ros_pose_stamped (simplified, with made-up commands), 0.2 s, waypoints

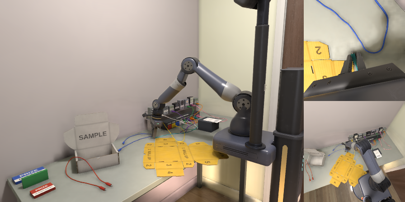R 589 189 16, 10 17 -98, 85 -53 0, 17. Base. Camera -407 1165 549, 70 -69 -20, -70 -71 -4
pose: {position: {x: 0.5891, y: 0.1888, z: 0.0155}, orientation: {x: -0.871, y: -0.482, z: -0.087, w: 0.049}}
gripper: {position: 0.0167}
base: {forward: 0.0000, left: 0.0000, turn_left: 0.000}

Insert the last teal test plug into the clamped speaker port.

pose: {position: {x: 0.5872, y: 0.1860, z: 0.0126}, orientation: {x: -0.871, y: -0.482, z: -0.089, w: 0.048}}
gripper: {position: 0.0000}
base: {forward: 0.0001, left: 0.0000, turn_left: 0.000}
